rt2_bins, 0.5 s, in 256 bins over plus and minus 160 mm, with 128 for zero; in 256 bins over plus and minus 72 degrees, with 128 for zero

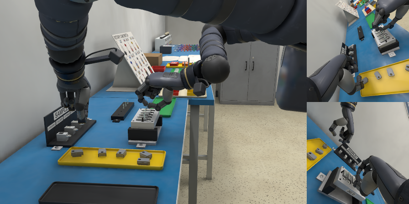R 479 -11 92, 55 -6 -84, 81 30 51, 0, tips 18 37 106, 19 53 108, 7 45 65, -10 41 57, -22 41 52. L 557 167 90, 0 0 -100, -56 83 0, 10, tips 18 -29 107, 17 -65 108, 6 -44 74, -10 -41 66, -21 -39 59. Base. Camera 73 739 331, 44 -86 -26, -89 -45 -1

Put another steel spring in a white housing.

0 127 128 121 127 128 128 255 128 128 128 128 128 128 128 128 128 128 128 128 128 128 128 128 128 128 128 128 128 227 128 128 128 128 128 128 128 128 128 128 128 128 128 128 128 128 128 128
